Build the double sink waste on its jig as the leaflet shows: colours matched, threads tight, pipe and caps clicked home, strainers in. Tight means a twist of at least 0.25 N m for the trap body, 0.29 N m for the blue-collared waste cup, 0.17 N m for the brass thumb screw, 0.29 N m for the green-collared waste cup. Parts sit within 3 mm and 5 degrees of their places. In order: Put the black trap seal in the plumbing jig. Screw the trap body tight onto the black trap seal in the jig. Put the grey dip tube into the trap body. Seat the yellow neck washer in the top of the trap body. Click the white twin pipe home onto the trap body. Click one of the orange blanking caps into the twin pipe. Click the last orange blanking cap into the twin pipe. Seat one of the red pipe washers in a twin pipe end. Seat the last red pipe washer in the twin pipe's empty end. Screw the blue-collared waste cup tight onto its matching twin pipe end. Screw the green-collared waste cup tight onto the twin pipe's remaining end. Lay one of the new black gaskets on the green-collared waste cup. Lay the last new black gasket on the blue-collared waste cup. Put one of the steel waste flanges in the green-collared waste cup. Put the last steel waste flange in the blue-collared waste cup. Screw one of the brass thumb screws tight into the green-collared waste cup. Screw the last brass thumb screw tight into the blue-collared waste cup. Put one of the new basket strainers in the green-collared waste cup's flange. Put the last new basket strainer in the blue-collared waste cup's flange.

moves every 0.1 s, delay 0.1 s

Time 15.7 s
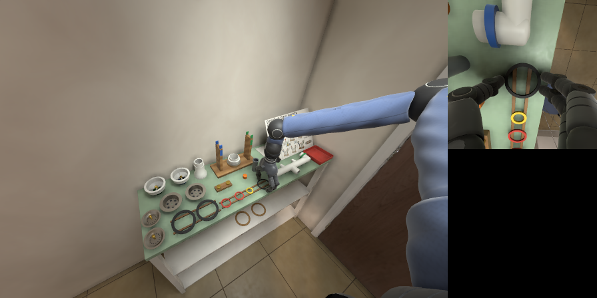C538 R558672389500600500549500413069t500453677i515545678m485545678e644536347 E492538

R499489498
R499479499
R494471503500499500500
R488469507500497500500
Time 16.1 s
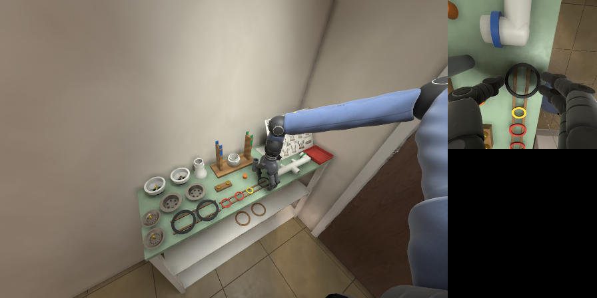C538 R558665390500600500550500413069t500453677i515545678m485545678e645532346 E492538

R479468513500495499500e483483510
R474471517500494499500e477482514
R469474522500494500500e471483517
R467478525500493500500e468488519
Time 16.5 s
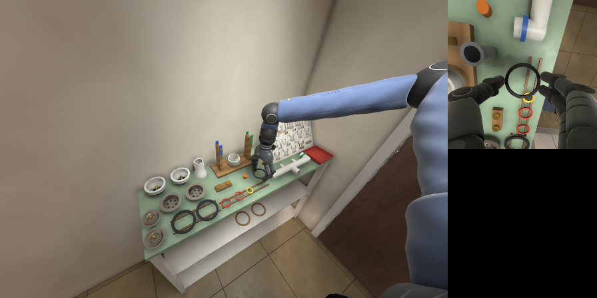C538 R547653397500600500557500418069t500453677i515545678m485545678e635524351 E492538

R465481529500491500500e466491520
R463484533501491500500e462493521
R462487537501491500500e458494522
R462489540501491500500e455496522
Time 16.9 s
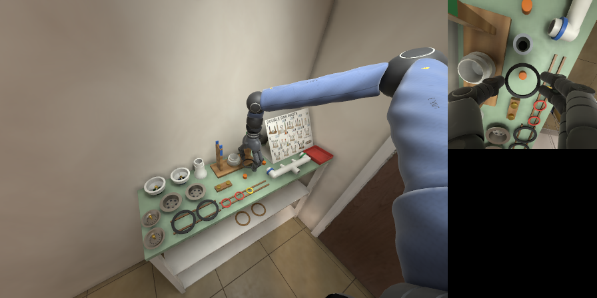C538 R532647412500600500567500426069t500453677i515545678m485545678e618520360 E492538

R464491541501492500500
R467493540501493500500
R475495532501496500500
R483496521501498500500
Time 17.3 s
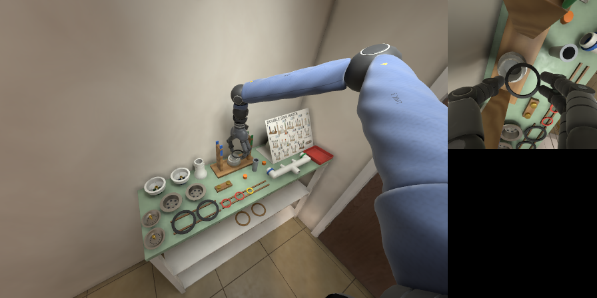C538 R519645428500600499574499433069t500453677i515545678m485545678e600520368 E492538

R492497510
hold
hold
hold
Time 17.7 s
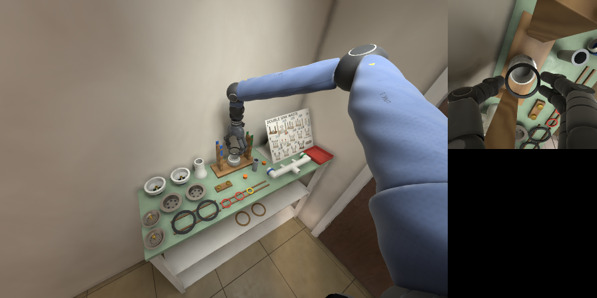C538 R517644431500600500575500434069t500453677i515545678m485545678e598520369 E492538

hold
hold
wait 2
R500512500501500500500
R499525501
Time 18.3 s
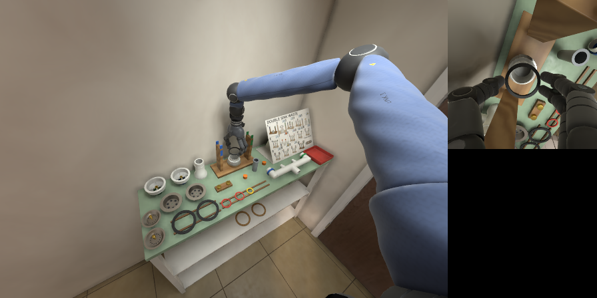C538 R517645432500600500575500434069t500453677i515545678m485545678e598521369 E492538

R499528500
R499520499e496513504
R499510499e499505501
Re499504501
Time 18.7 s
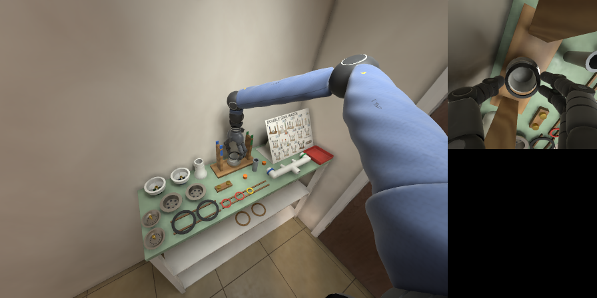C538 R517655432500600501575500433069t500453677i515545678m485545678e596526370 E492538

hold
hold
R500499499
hold
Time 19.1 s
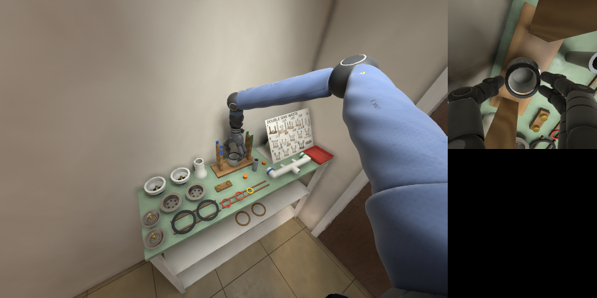C538 R517656432500600501575501434069t500453677i515545678m485545678e596526370 E492538

Rt500499500i500501500m500501500
Rt500497500i500503500m500503500
Rt500496500i500504500m500504500
Rt500495500i500505500m500505500
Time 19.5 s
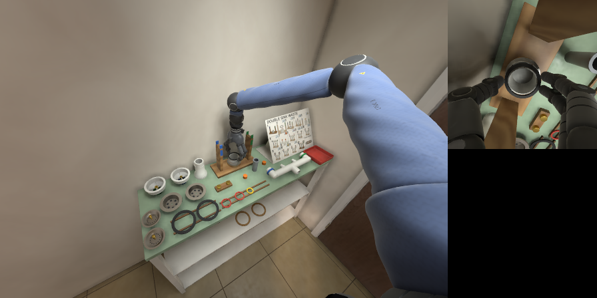C538 R517656432500600501575501434073t500451677i515547678m485547678e597526370 E492538

Rt500495500i500506500m500506500
hold
hold
hold
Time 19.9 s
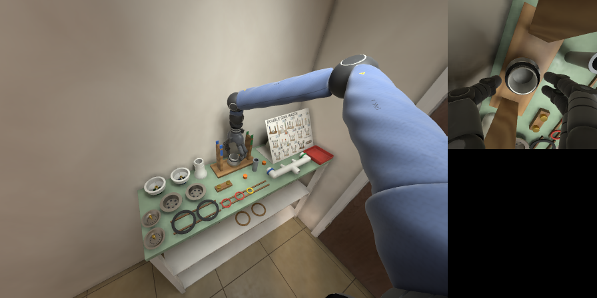C538 R517656432500600501575501434083t500446677i515552678m485552678e597526370 E492538

hold
hold
R499488498t500508500i500492500m500492500
R499476496500501500500t500503500i500498500m500498500
R497463491500505500500t500514498i500489499m500489499
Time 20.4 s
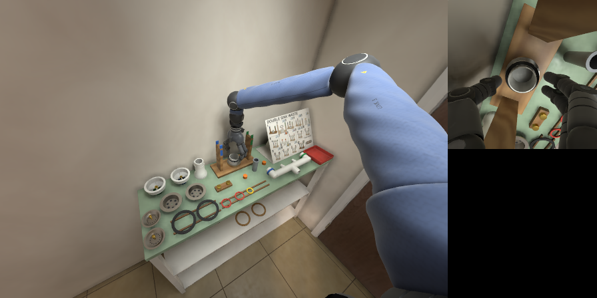C538 R517651431500600501574501433075t500451677i515548678m485548678e598523369 E492538

R494455485500509500500t500505500i500495500m500495500
R491451482500513500500t500504500i500495500m500495500e505478492
R488452481499516500500t500510499i500492499m500492499e501475492
R483456482499517500500t500499500i500499500m500499500e491467492
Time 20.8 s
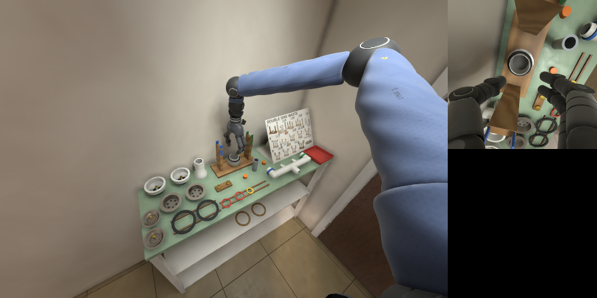C538 R514631425499600502561502421061t500458677i515542678m485542678e600513366 E492538

R481461482499517500500t500498500e488471494
R478466482499518500500e486475495
R476471482499518500500e482475495
R473476483499517500500e480481498
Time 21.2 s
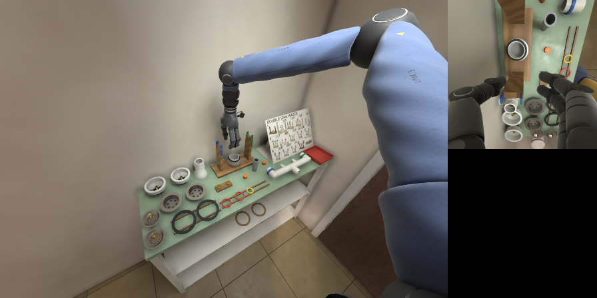C538 R505617418500600501537501407063t500457677i515542678m485542678e595499362 E492538

R471481484499517500500e481492502
R470489486499517500500e481500505
R468494488499516500500e476495504
R467499489500515500500e472491503
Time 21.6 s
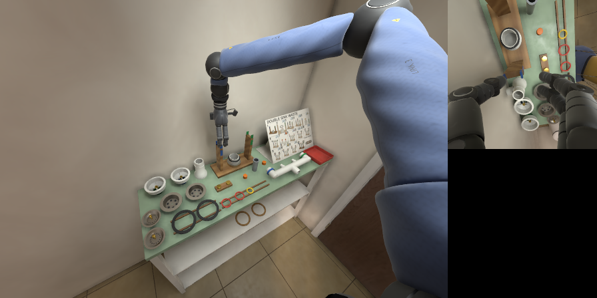C538 R492612412500600500513500401063t500456677i515542678m485542678e586496363 E492538

R467504490500515500500e473498505
R467511491500516500500e475511509
R468516493500516501500e475518512
R468521495500516501500
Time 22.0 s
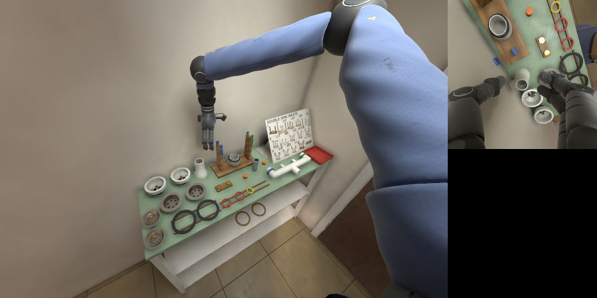C538 R479616409500600501489501401063t500456677i515542678m485542678e574497366 E492538

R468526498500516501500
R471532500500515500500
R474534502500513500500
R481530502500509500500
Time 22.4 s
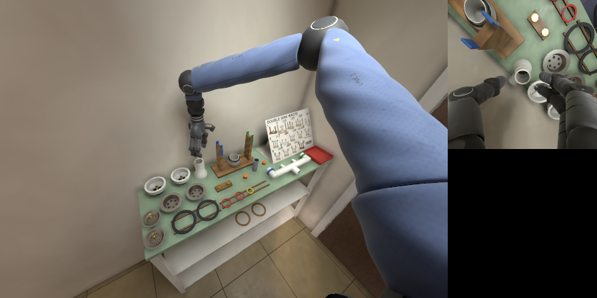C538 R466630409500600500467500406063t500456677i515542678m485542678e562509372 E492538

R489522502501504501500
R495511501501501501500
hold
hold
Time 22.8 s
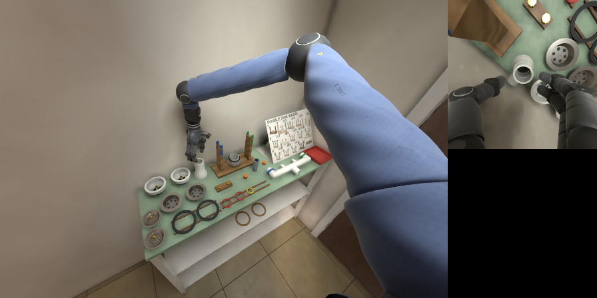C538 R464637410500600500463500407063t500456677i515542678m485542678e560514373 E492538

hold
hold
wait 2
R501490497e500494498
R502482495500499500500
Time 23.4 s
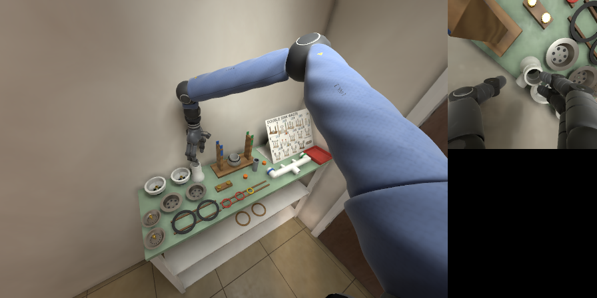C538 R464636410500600500463500407063t500456677i515542678m485542678e560512373 E492538

R503480491500490500500
R503485487500479500500
R500490485500467499500
R498494485500457499500e494483494
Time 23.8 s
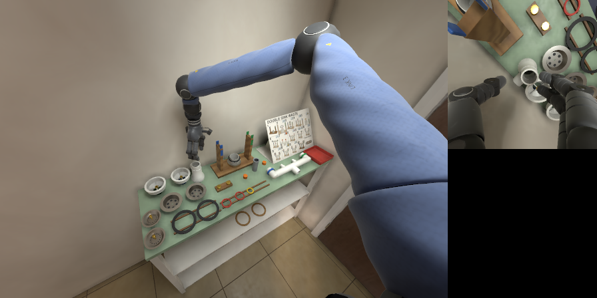C538 R465629406500600500484500401063t500456677i515542678m485542678e562505370 E492538

R496500487500453499500e491483494
R494503490500453500500e490486495
R494506492500452500500e488490496
R494506495500452500500e486491496
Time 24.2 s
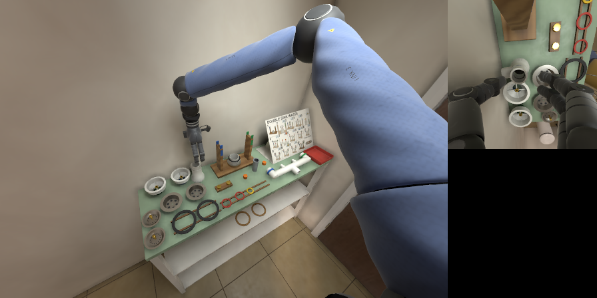C538 R464630401500600500552500415063t500456677i515542678m485542678e558498368 E492538

R493507498500452500500e484492496
R492508501500455500500e483494497
R492510505500466500500e484499499
R493510507500479500500
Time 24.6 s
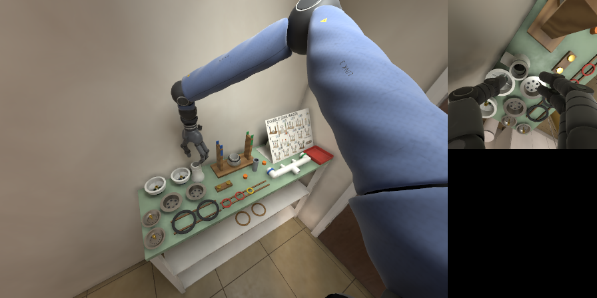C538 R461634401500600500594500467063t500456677i515542678m485542678e550495366 E492538

R496506504500490500500
hold
hold
hold
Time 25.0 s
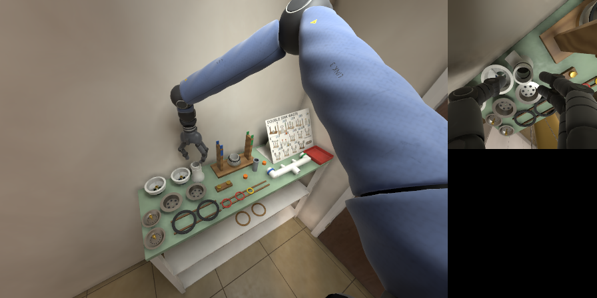C538 R460637403500600499598499480063t500456677i515542678m485542678e549495366 E492538

hold
hold
hold
R499510499
R499520499
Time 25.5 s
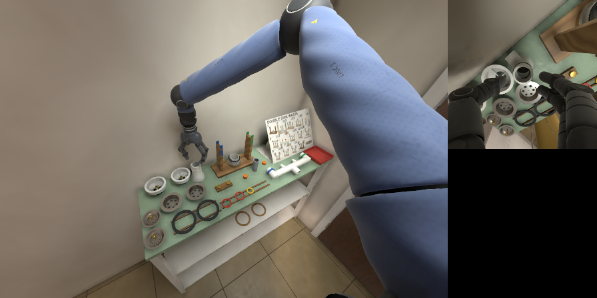C538 R460637403500600500598500480063t500456677i515542678m485542678e548496367 E492538

R499525499
R498523499
R499519498
R499512498
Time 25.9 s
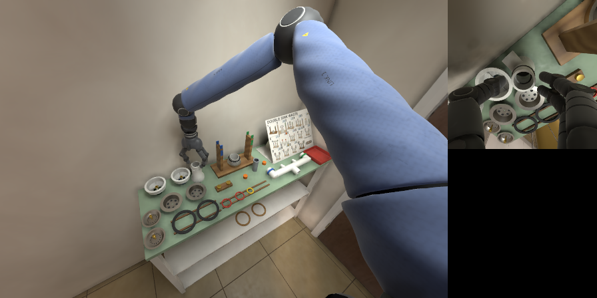C538 R459648403500600499598499480063t500456677i515542678m485542678e546503369 E492538

R499506498
R500502499501500500500
R500499499
hold
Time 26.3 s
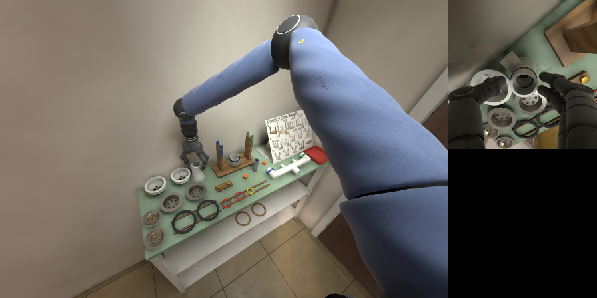C538 R459651403500600500598500480063t500456677i515542678m485542678e546505370 E492538

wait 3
Rt500505500i500495500m500495500
R499498499
Rt500505500i500495500m500495500
Rt500505500i500495500m500495500
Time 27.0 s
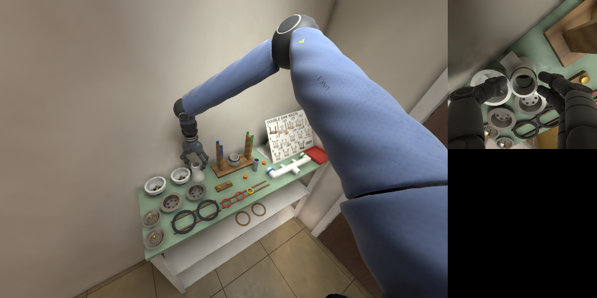C538 R459650403500600500598500480055t500460677i515538678m485538678e546504370 E492538

Rt500505500i500495500m500495500
Rt500505500i500495500m500495500
Rt500505500i500495500m500495500
R500497499t500501500i500499500m500499500
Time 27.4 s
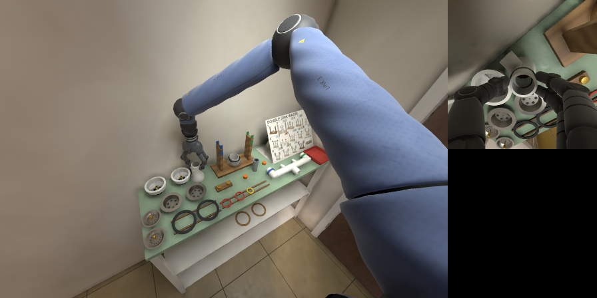C538 R459650403500600500598500480046t500465677i515534678m485534678e546504370 E492538

R500489499t500511497i500492498m500492498
R500481499t500522493i500484495m500484495
R502476496500499500500t500530489i500477493m500477493
R507476493e509485494
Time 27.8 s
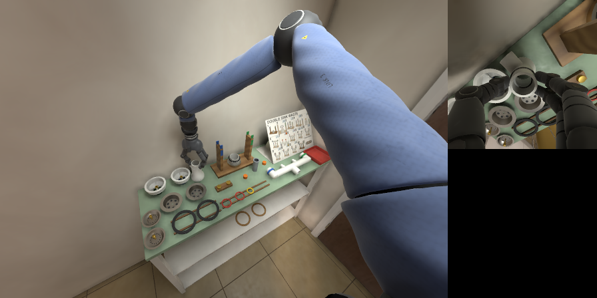C538 R460645403500600500598500480042t500467676i515532678m485532678e549500368 E492538

R515477490500498500500t500529489i500476493m500476493e516483493
R522480487499497500500e523485494
R531481484499496500500e532484493
R539483482500495500500e538484491
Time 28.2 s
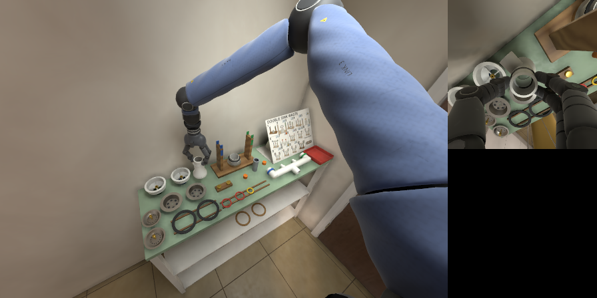C538 R468636399500600500599500484041t500468676i515532678m485532678e559492365 E492538

R544485484500494500500e543488491
R546488487499494499500e550502496
R546490491499494499500e550507496
R545492495499494499500e545503493
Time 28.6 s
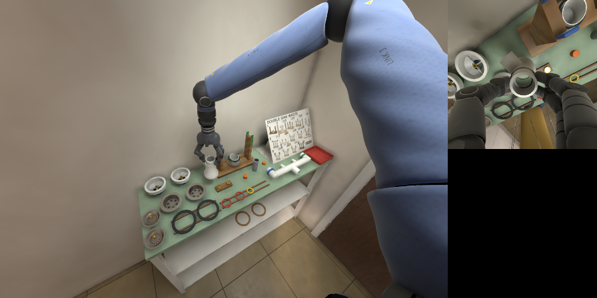C538 R487631393499600500600501492041t500468676i515532678m485532678e581490362 E492538

R542493500500495499500e544509494
R538493503500495499500e541513495
R536494508499495499500e533508494
R532494513499495499500e527503493
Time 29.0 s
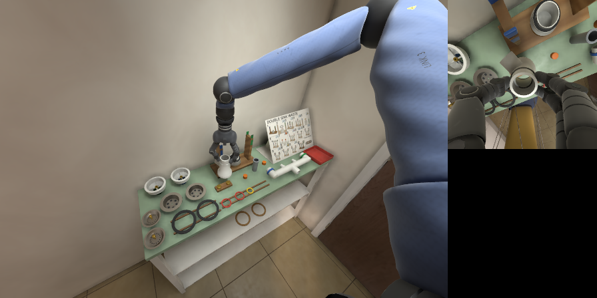C538 R505628394499600500600501501041t500468676i515532678m485532678e598492358 E492538

R528495517500496499500e525514498
R523496520500497499500e522517500
R518497523500497499500
R511497525
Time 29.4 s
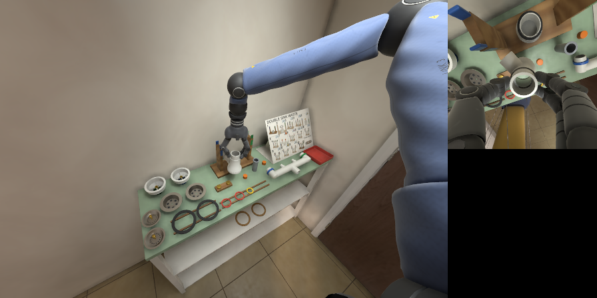C538 R517627402500600499600500506041t500468676i515532678m485532678e606496357 E492538

R505497526501498500500
R500498527501498500500
R496498525501498499500
R493499520
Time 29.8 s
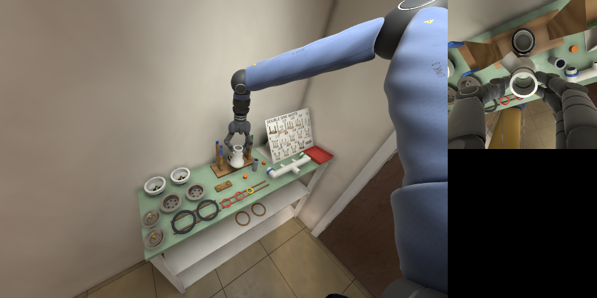C538 R519626414500600499600500510041t500468676i515532678m485532678e602497359 E492538

R494499510
hold
hold
R500498499
